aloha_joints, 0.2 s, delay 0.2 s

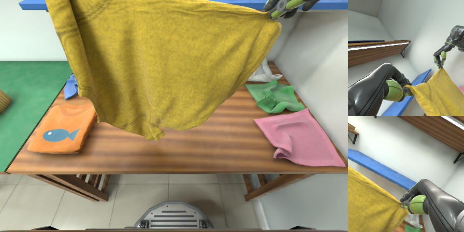R joints 120 57 -57 134 -101 94 -103, 370 -161 411, 50 21 -84, 86 0 51, 0, tips 15 44 125, 22 55 127, 2 48 124, -12 47 122, -28 49 109. L joints 82 65 -26 115 118 -52 0, 375 156 476, 37 -69 -62, -29 54 -79, 0, tips 15 -39 125, 22 -52 126, 6 -48 124, -12 -47 122, -28 -87 110. Torso joints 305. Base. Head 0 52. Camera 100 -1 487, 62 0 -78, 0 -100 0
[1.432, 1.134, -0.457, 2.008, 2.065, -0.912, -0.001, 0.00, 0.015, -0.039, 0.125, 0.022, -0.052, 0.126, 0.006, -0.048, 0.124, -0.012, -0.047, 0.122, -0.028, -0.087, 0.110, 2.097, 0.993, -0.990, 2.337, -1.764, 1.648, -1.791, 0.00, 0.015, 0.044, 0.125, 0.022, 0.055, 0.127, 0.002, 0.048, 0.124, -0.012, 0.047, 0.122, -0.028, 0.049, 0.109, 0.305, 0.000, 0.000, 0.000, -0.001, 0.899]

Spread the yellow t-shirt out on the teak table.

[1.434, 1.140, -0.451, 2.014, 2.069, -0.912, 0.004, 0.00, 0.021, -0.081, 0.100, 0.018, -0.025, 0.112, 0.006, -0.037, 0.119, -0.012, -0.047, 0.122, -0.028, -0.088, 0.109, 2.105, 0.993, -0.985, 2.342, -1.756, 1.655, -1.786, 0.00, 0.021, 0.086, 0.100, 0.019, 0.027, 0.113, 0.005, 0.039, 0.119, -0.012, 0.048, 0.122, -0.028, 0.049, 0.109, 0.305, -0.067, 0.032, 0.001, 0.001, 0.899]
